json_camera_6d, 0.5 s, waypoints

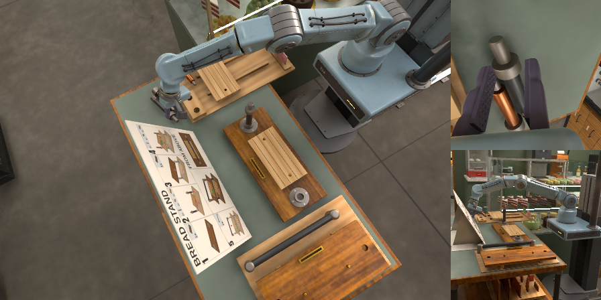R -201 -127 892, -21 59 78, -68 49 -55, 31. Base. Camera 853, -5 -32 -95
{"arm": {"position": [-0.201, -0.127, 0.892], "rotation": [0.703, 0.646, -0.299, -0.680, 0.486, -0.549], "gripper": 0.031}, "base": [0.000, 0.000, 0.000]}

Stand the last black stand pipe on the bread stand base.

{"arm": {"position": [-0.190, -0.119, 0.906], "rotation": [0.699, 0.646, -0.306, -0.683, 0.476, -0.553], "gripper": 0.026}, "base": [0.000, 0.000, 0.000]}
